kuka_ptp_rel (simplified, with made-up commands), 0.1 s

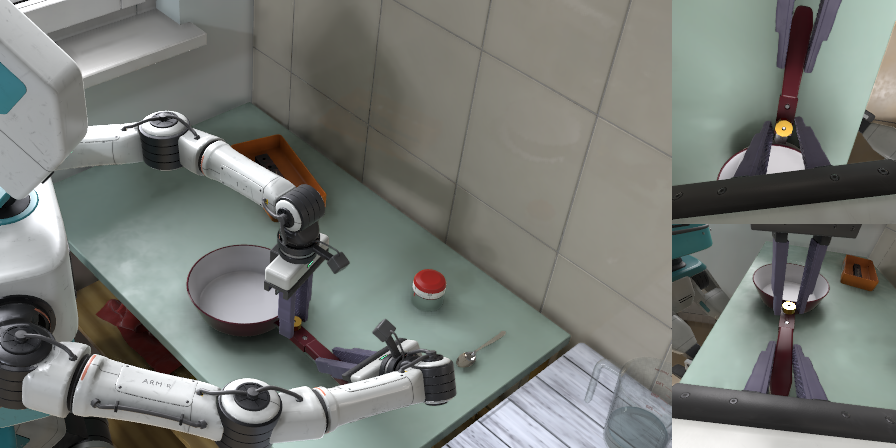R joints 81 32 -90 39 -37 96 -105, 541 -172 832, -30 77 -56, 94 35 -1, 27. L joints 93 -7 -87 56 -90 94 -168, 506 -78 842, 0 0 -100, -79 -62 0, 36. Torso joints 242. Base. Camera 58 -1187 2093, 32 69 -65, 93 -36 7

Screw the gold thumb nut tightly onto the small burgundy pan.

R: GRIP(0.0)
L: PTP_REL {A1 0.02, A2 -0.03, A3 -0.03, A4 -0.02, A5 0.00, A6 0.04, A7 0.98}
